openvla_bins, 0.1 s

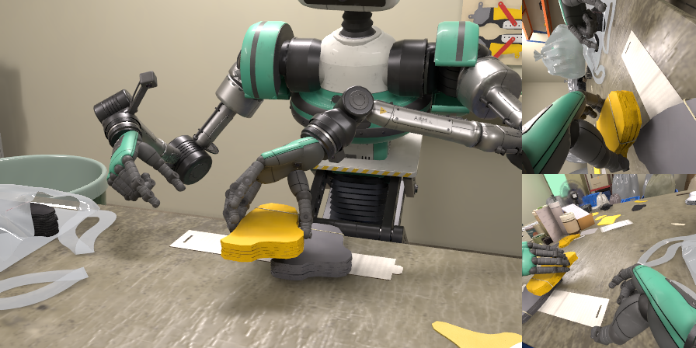R -159 31 899, 71 70 -6, -33 27 -90, 47, tips 15 4 124, 16 89 125, 6 44 74, -10 40 67, -21 39 59. L 15 75 766, -11 90 -42, 99 7 -12, 88, tips 15 2 125, 21 -99 126, 4 -102 126, -12 -96 122, -28 -97 106. Base. Camera 365, -1 -96 -29

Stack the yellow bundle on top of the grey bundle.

128 128 128 128 128 128 125 128 128 128 128 128 128 128 128 128 128 128 128 128 128 128 140 127 135 127 128 129 194 128 128 128 128 128 128 128 128 128 128 128 128 128 128 128 128 128 128
